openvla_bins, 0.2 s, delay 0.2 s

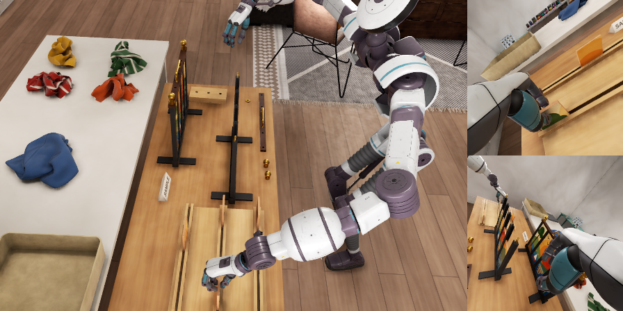R 9 -525 2085, -15 81 57, -64 36 -68, 41, tips 21 27 153, 30 88 155, 6 88 154. L -51 435 1534, -8 74 67, 100 8 3, 3, tips 22 -45 153, 31 -68 154, 5 -69 154. Base. Camera 1453, 4 -74 -67

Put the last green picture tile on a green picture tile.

128 128 128 128 128 128 88 128 128 128 128 128 128 128 128 128 132 97 125 128 127 127 0 128 128 128 128 128 128 128 128 128 128 128 128
